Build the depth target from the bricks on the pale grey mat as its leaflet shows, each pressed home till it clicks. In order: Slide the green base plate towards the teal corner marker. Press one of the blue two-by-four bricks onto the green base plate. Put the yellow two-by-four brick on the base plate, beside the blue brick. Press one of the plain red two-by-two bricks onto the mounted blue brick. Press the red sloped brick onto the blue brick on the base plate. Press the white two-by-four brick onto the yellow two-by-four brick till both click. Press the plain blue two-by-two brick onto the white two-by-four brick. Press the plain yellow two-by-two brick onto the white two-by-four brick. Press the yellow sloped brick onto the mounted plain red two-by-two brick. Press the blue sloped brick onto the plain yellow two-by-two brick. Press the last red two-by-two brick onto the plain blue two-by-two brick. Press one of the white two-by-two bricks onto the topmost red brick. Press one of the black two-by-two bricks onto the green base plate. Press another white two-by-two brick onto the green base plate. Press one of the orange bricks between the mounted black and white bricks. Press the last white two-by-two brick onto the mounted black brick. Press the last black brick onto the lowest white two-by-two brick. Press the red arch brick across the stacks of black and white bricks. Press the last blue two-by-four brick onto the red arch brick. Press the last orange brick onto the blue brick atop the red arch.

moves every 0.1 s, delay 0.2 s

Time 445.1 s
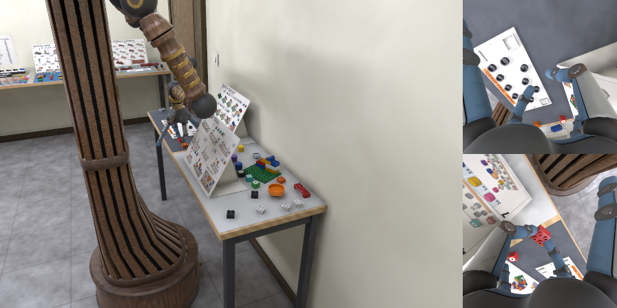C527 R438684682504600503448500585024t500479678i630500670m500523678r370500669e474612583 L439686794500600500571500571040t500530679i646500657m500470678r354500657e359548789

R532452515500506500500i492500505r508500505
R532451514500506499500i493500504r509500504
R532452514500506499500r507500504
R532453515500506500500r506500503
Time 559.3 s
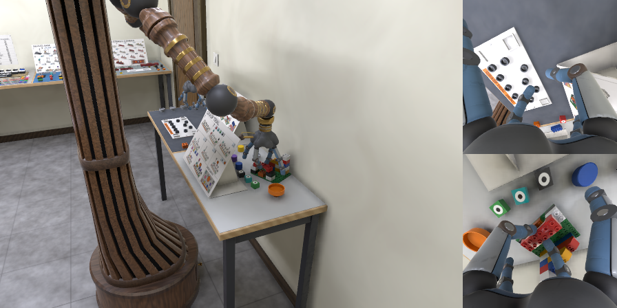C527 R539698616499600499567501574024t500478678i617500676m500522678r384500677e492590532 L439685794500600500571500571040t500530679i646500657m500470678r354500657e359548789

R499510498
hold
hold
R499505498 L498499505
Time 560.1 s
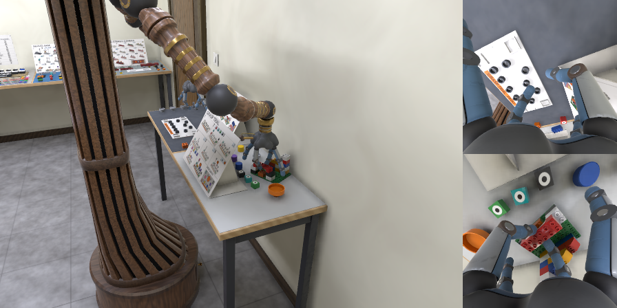C527 R539699616499600499567501574025t500478678i616500677m500522677r384500677e492590532 L437686798500600500571500570040t500530679i646500657m500470678r354500657e358547789

R499500498t500499499i501500500m500501499 L490498520
Rt500499499m500502499 L493499514
R499499498t500496499m500503499 L495499508
R499491499m500503500
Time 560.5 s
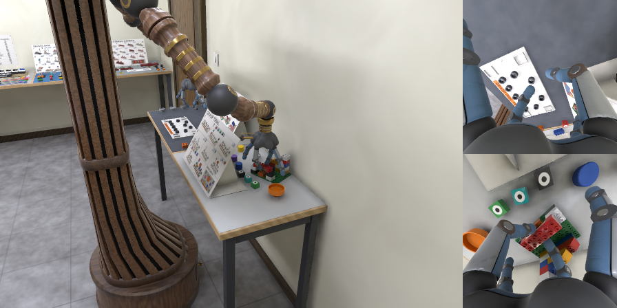C527 R539699616499600499567501574030t500475678i617500676m500525678r384500677e492590532 L433685808500600500571500571040t500530679i646500657m500470678r354500657e355547789

R498483501t500498500 L499499500
R492479510501499501500t500499501i507500497r493500496
R484477522501497502500t500499501i517500491m500502501r483500491
R477475532501497502500t500498501i517500490r479500488e510498513
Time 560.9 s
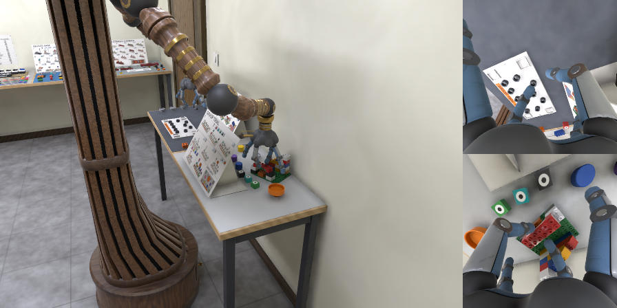C527 R539694617499600499567501574036t500472678i617500676m500527677r384500677e492589531 L432685810500600500571500571040t500530679i646500657m500470678r354500657e355547789

R472475538502497502500i516500489m500502501r484500490e510499516
R471475540503496503500i513500490r487500490
R471475540503496503500i511500491r490500492
R471476540502496503500i508500494r492500493
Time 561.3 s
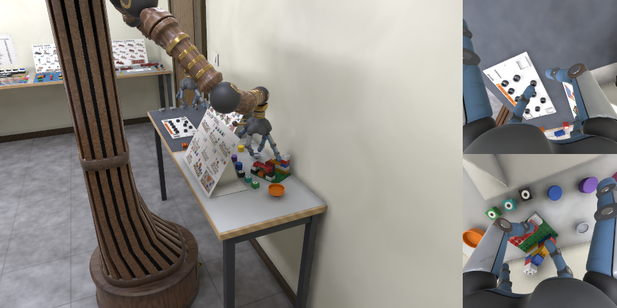C527 R528683633496600502563501577039t500470679i636500666m500529678r364500666e496589537 L432686810500600500571500571040t500530679i646500657m500470678r354500657e355547789

R470476540502496503500e510500528
R470476540503496503500e510499529
R471476540503496503500r496500496e509500531
R470476540502496504500r495500496e509501534
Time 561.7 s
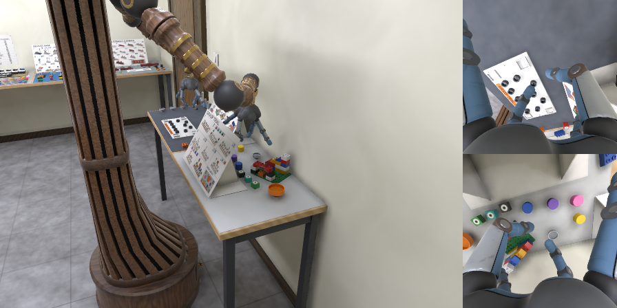C527 R515672651491600505559501581040t500470679i646500658m500529678r358500661e499589548 L432685810500600500571500571040t500530679i646500657m500470678r354500657e355547789

R470475540502495503500e508500535
R471475540503495503500e507498536
R471475540503496503500e506497537
R471476540502496503500e506496539
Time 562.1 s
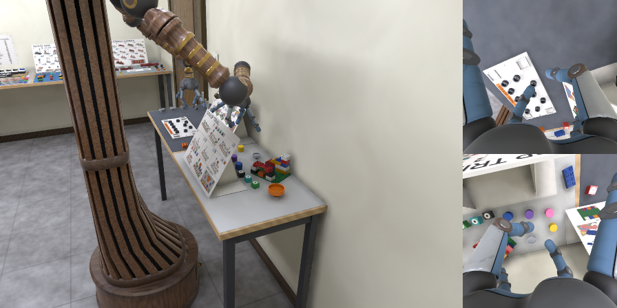C527 R502661670486599507553501585040t500470679i646500658m500529678r355500658e503589563 L432686810500600500571500571040t500530679i646500657m500470678r354500657e355547789

R470476540502496503500e505495540
R468478539503496504500e502495540
R465483536503496504500e499497537
R459496529503495504500e493503530
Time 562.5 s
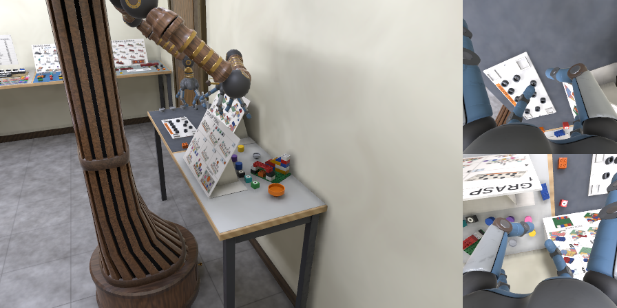C527 R488650689481598508547502588040t500470679i646500658m500529678r354500657e505587581 L432686810500600500571500571040t500530679i646500657m500470678r354500657e355547789

R454510520504494505500e487510521
R453523508504494505500e482517509
R455531499503494505500e479521501
R456535496503495506500e478521498
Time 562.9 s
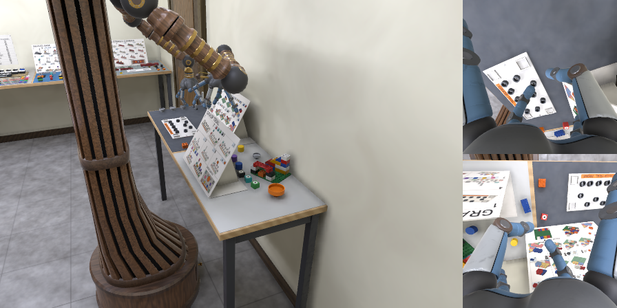C527 R469651701474596510540501592040t500470679i646500658m500529678r354500657e500591590 L432686810500600500571500571040t500530679i646500657m500470678r354500657e355547789

R456535496503495505500e479520498
R456535495503494505500e478519500
R458535495503494505500e478517500
R463534493502494505500e481514501
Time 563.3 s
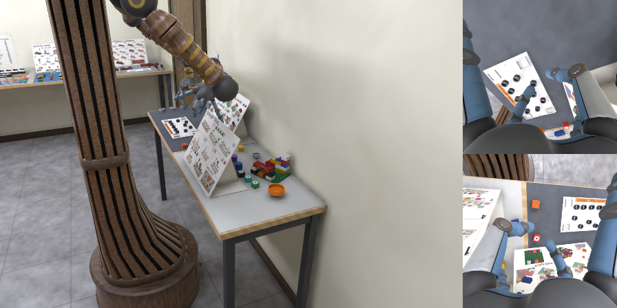C527 R449666700465593511531501595040t500470679i646500658m500529678r354500657e490600590 L432686810500600500571500571040t500530679i646500657m500470678r354500657e355547789

R469533491501494504500e484511501
R478528490502493503500
R486523490502493502500
R492516491501495502500
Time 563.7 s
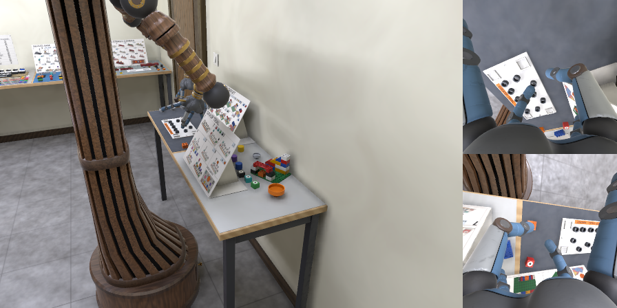C527 R434682698458590509522501598040t500470679i646500658m500529678r354500657e483605589 L432686810500600500571500571040t500530679i646500657m500470678r354500657e355547789

R496510493500497501500
R499505496
hold
hold
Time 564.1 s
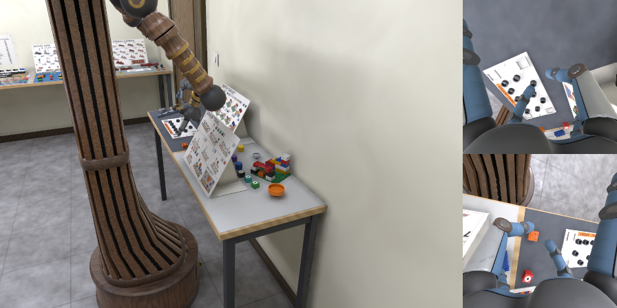C527 R431688695455589507515500599040t500470679i646500658m500529678r354500657e481606589 L432686810500600500571500571040t500530679i646500657m500470678r354500657e355547789

hold
R498507497
R497514497
R497514498
R499510498
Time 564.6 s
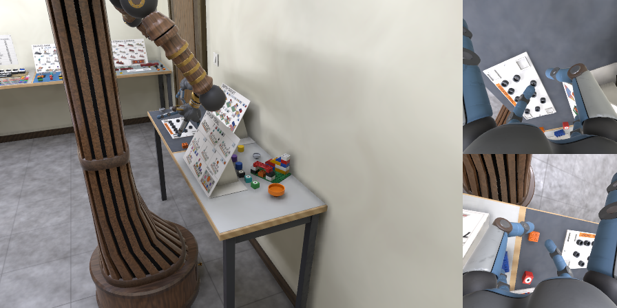C527 R430691694455589507515500599040t500470679i646500658m500529678r354500657e480607589 L432686810500600500571500571040t500530679i646500657m500470678r354500657e355547789

R500506498
R500504499
R497503498
R494502496
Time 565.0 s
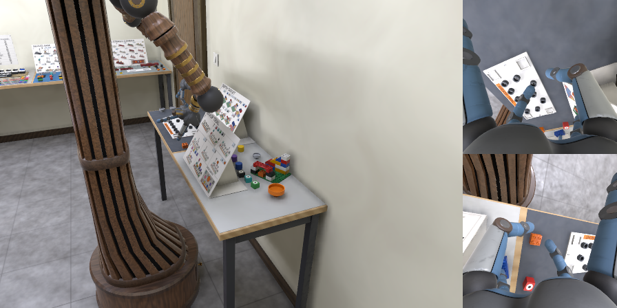C527 R430695694456589507515500599040t500470679i646500658m500529678r353500657e479608589 L432685810500600500571500571040t500530679i646500657m500470678r354500657e355547789

R488500495r501500501e499502500
R483500494500500502500
R479500492
R476500491r502500502
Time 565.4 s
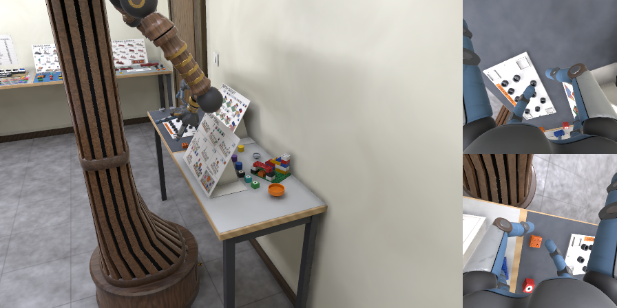C527 R426695693457590507515500599040t500470679i646500658m500529678r351500655e478609589 L432686810500600500571500571040t500530679i646500657m500470678r354500657e355547789

R474500491r502500502
R474500492
R475500492
R475500491r503500502
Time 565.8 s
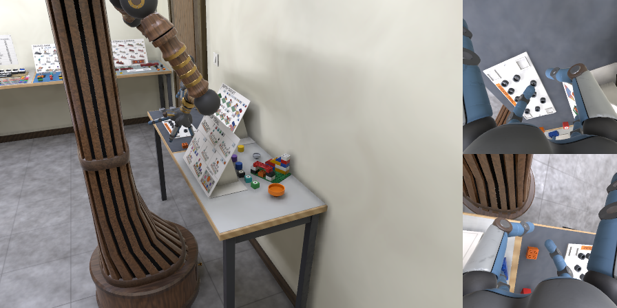C527 R416695690456590507515500599040t500470679i646500658m500529678r351500655e474611586 L432685810500600500571500571040t500530679i646500657m500470678r354500657e355547789

R475500491
R476500491r505500504e493503499
R475500491r506500505e493503500
R475500492r509499508e492504499
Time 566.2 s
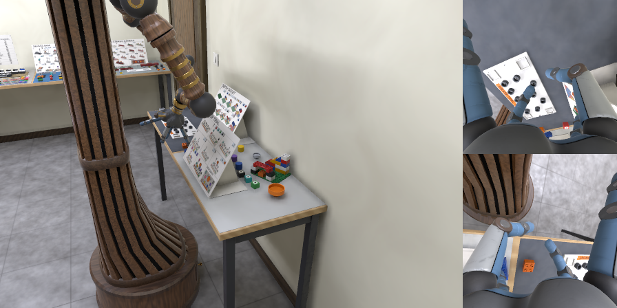C527 R406695687457590507515500599040t500470679i646500658m500529678r351500654e471613585 L432686810500600500571500571040t500530679i646500657m500470678r354500657e355547789

R478501492r506499505
R482500493r507499505
R486501494r507499506
R490501496
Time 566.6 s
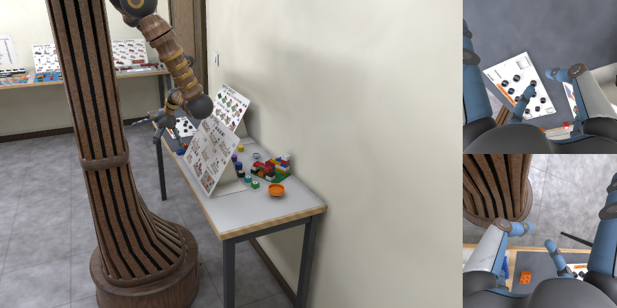C527 R396695684457590507515500599040t500470679i646500658m500529678r353500656e468615585 L432686810500600500571500571040t500530679i646500657m500470678r354500657e355547789

R494501497r507499506
hold
Rr507500506
hold
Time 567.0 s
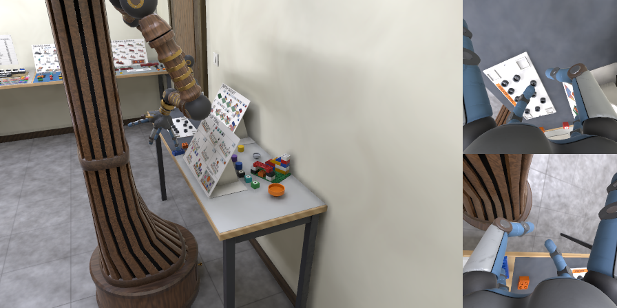C527 R393695683457590506515500599040t500470679i646500658m500529678r356500658e467615585 L432686810500600500571500571040t500530679i646500657m500470678r354500657e355547789

R499499499
R499493499r505500505
R501486498500499502500r503500503
R512486498500493498500r496500497
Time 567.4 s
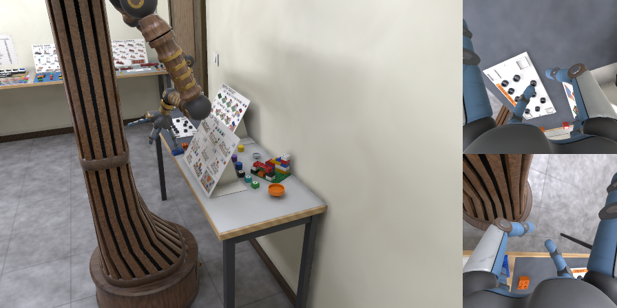C527 R393694683457590506515500599040t500470679i646500658m500529678r360500662e467615585 L432686810500600500571500571040t500530679i646500657m500470678r354500657e355547789

R523491498500486494500r494500495
R532499497500480491500
R537506496501477488500r497500497
R537510495502477487500
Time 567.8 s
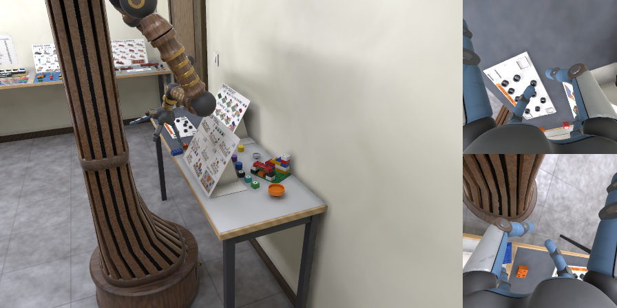C527 R403691682464593499495499600040t500470679i646500658m500529678r355500659e474610590 L432685810500600500571500571040t500530679i646500657m500470678r354500657e355547789

R534511494503477486500r499500499
R529512494504479486500r496500497e519482519
R524512494505482487500e516484514
R520510494505486490500r498500498
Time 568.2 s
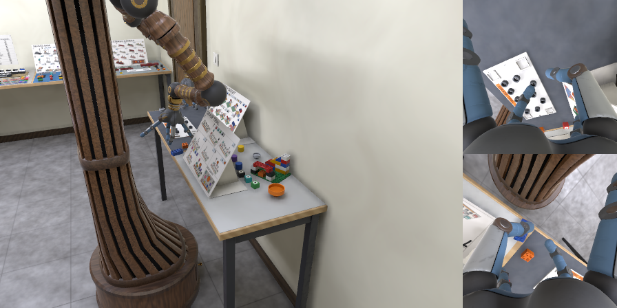C527 R419696680485599494461500592040t500470679i646500658m500529678r356500659e484602599 L432686810500600500571500571040t500530679i646500657m500470678r354500657e355547789

R515508495504489492500
R510506496503492494500
R506503497502495496500
R502501498
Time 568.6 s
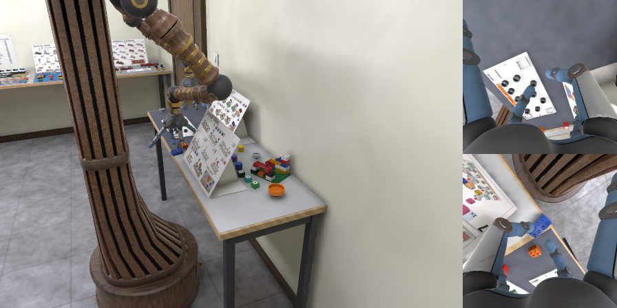C527 R426700678499600499444500583040t500470679i646500658m500529678r354500657e488598601 L432686810500600500571500571040t500530679i646500657m500470678r354500657e355547789

hold
R499500498500500500500
hold
R500499499
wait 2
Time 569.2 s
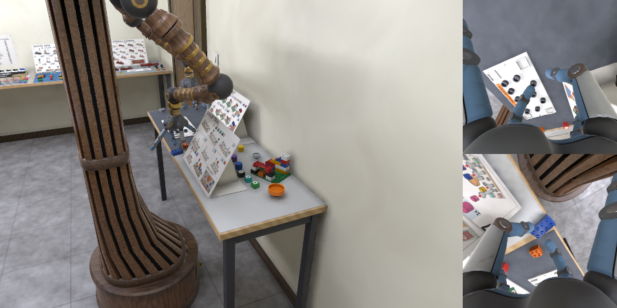C527 R427701678500600500443500582040t500470679i646500658m500529678r354500657e489598601 L432686810500600500571500571040t500530679i646500657m500470678r354500657e355547789

hold
hold
R497508499501499500500
R494515499
R495516499
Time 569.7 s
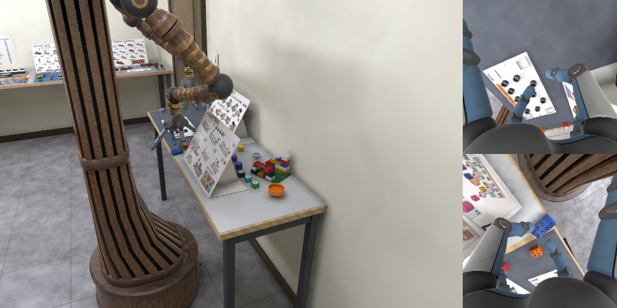C527 R427702678500600500442500582040t500470679i646500658m500529678r354500657e488598601 L432686810500600500571500571040t500530679i646500657m500470678r354500657e355547789

R499515499t500503500m500498500
R500511499t500505500m500496500
R499507498500500500500t500505500
Rt500505500m500496500
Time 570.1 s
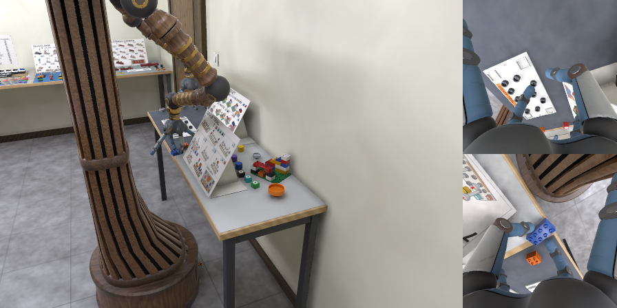C527 R426709678500600500442500581036t500473679i646500658m500528678r354500657e485600601 L432686810500600500571500571040t500530679i646500657m500470678r354500657e355547789

Rt500505500m500496500
Rt500505500m500496500
R500498499t500506497m500492496r501500501
R500491499t500517489i497500503m500475484r506500505
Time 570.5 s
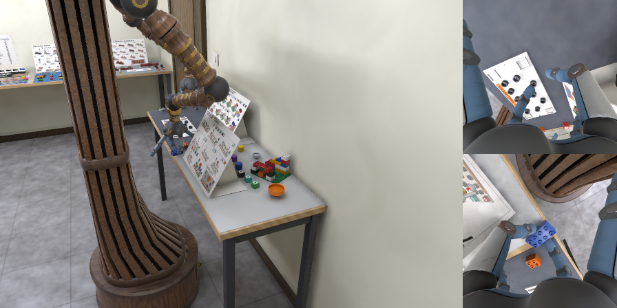C527 R426710678500600500442500582029t500477680i646500658m500525679r354500657e485601601 L432686810500600500571500571040t500530679i646500657m500470678r354500657e355547789

R500481499t500527481i493500506m500460471r507500506
R501470499500501500500t500529479i491500507m500458468r508500506e512491501
R503465499500502500500t500529480i490500508m501459470r508500506e513489501
R502476499i493500505r508500506
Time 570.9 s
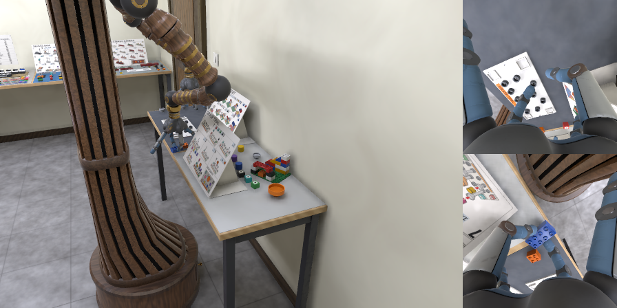C527 R426701678500600500443500582025t500479678i638500664m499523677r360500663e488598601 L432686810500600500571500571040t500530679i646500657m500470678r354500657e355547789

R500492498t500528481i496500503r508500505
Rr508500505
Rr508500505
Rr508500505
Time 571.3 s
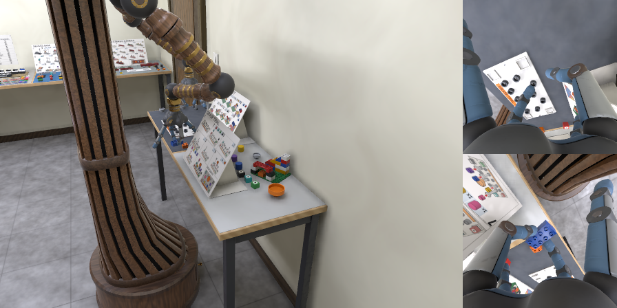C527 R427696678500600500444500583024t500479677i629500671m500523677r370500670e490597600 L432686810500600500571500571040t500530679i646500657m500470678r354500657e355547789

Rm500458469r509500505
hold
R499500499i499500500r506500503
hold
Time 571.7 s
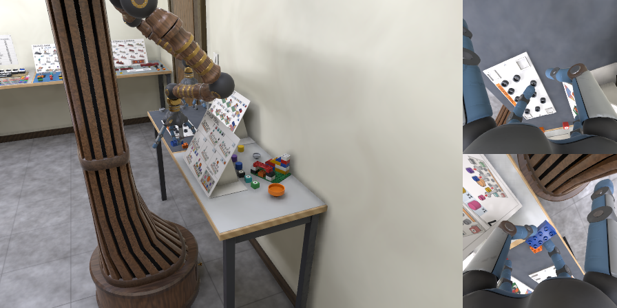C527 R427696678500600500444500583024t500479677i630500671m499523677r380500675e490597600 L432686810500600500571500571040t500530679i646500657m500470678r354500657e355547789

Rr504500501
Ri496500502
Ri493500504m501458469
R503486498500502500500
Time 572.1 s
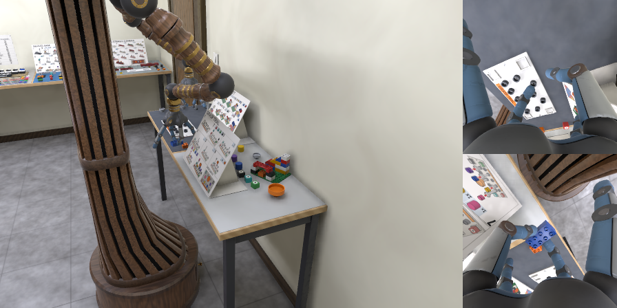C527 R426696678500600500444500583024t500479677i628500671m499523677r385500677e490597601 L432686810500600500571500571040t500530679i646500657m500470678r354500657e355547789

R508461497500505500500i494500503
R512445497500507500500
R513441496500507500500e518485496
R512441496500507500500i497500501e517485498
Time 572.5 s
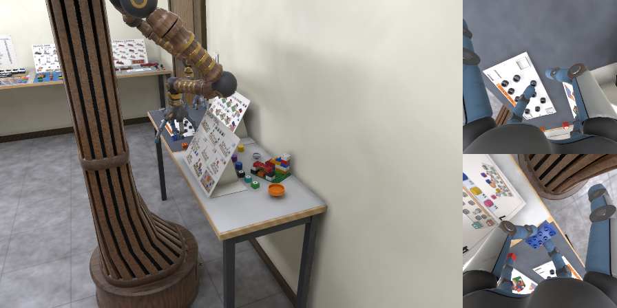C527 R430681678500600500449499586024t500479677i620500675m499523677r385500677e495594597 L432686810500600500571500571040t500530679i646500657m500470678r354500657e355547789

R512442496499508500500e513487499
R513442496499508500500e512487500
R515442496499508500500i498500501
R526454493499509500500
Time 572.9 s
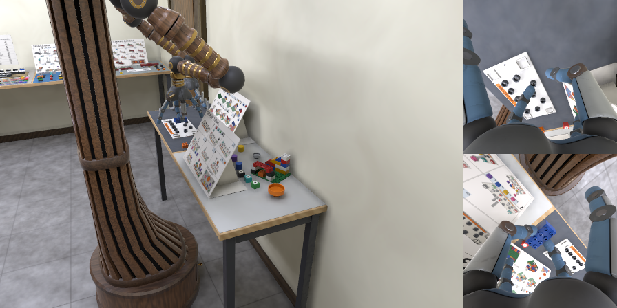C527 R436655676500600501460499591024t500479677i617500677m499523677r385500677e502587595 L432686810500600500571500571040t500530679i646500657m500470678r354500657e355547789

R543474488499510499500
R554487485499511500500
R557490483499512500500
R558491484500512499500e513486464
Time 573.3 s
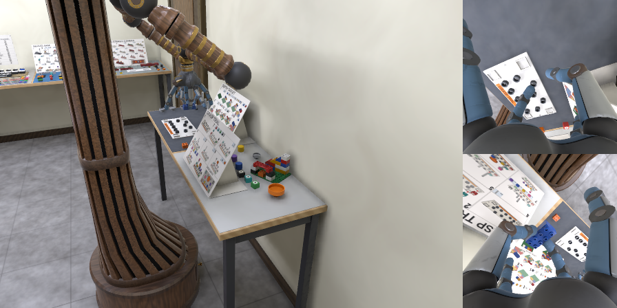C527 R456641671500600500476500597024t500479677i616500677m499523677r385500677e508583584 L432686810500600500571500571040t500530679i646500657m500470678r354500657e355547789

R557491485500511500500e511485466
R556491485500511500500e509487468
R556491484499512499500
R557490484499512499500
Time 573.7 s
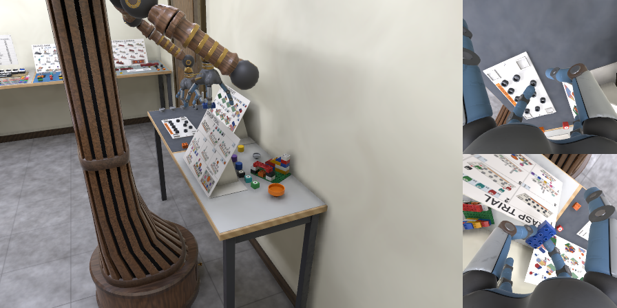C527 R482637665500600500494500600024t500479677i615500677m500523677r385500677e513577567 L432686810500600500571500571040t500530679i646500657m500470678r354500657e355547789

R557490484500512499500
R557492483500512499500
R557493483500511500500e504487481
R548504479500512500500e500493480
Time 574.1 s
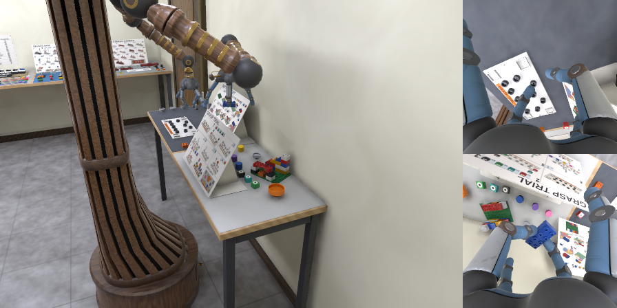C527 R508633658500600500512500599024t500479677i615500677m500523677r385500677e515573555 L432686810500600500571500571040t500530679i646500657m500470678r354500657e355547789

R533525471500514499500e489508474
R522541466500514499500e481518471
R518545465500513499500e478519473
R517545465500513499500e478517475
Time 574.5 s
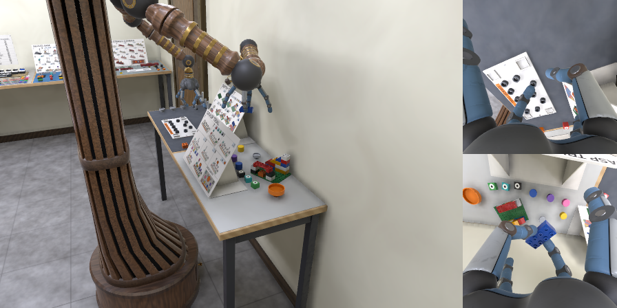C527 R522643647499600500530500595024t500479677i615500677m499523677r385500677e510575543 L432686810500600500571500571040t500530679i646500657m500470678r354500657e355547789

R517545465500514499500e478516478
R517545465500514499500e478516481
R518545465500514499500e479516484
R517543467500513499500e481514488
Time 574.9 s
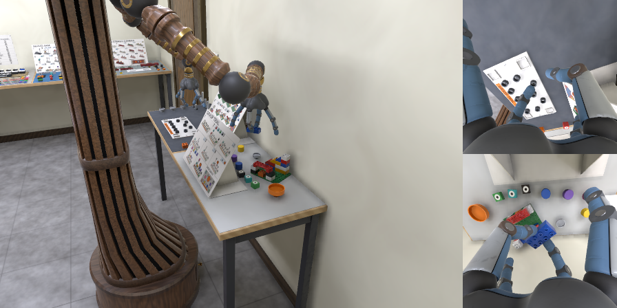C527 R531666630500600500552500585024t500479677i615500677m500523677r385500677e500582533 L432686810500600500571500571040t500530679i646500657m500470678r354500657e355547789

R516539470500512499500
R513533474500510499500
R509527480500507499500
R506521487500505499500
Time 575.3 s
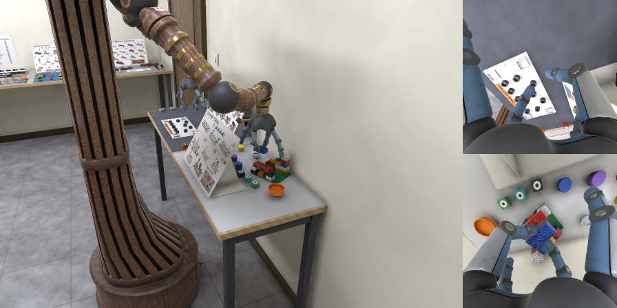C527 R537682619500600500565500576024t500479677i615500677m500523677r385500677e492588528 L432685810500600500571500571040t500530679i646500657m500470678r354500657e355547789

R502516494
R500511498
R499507499
R499503499
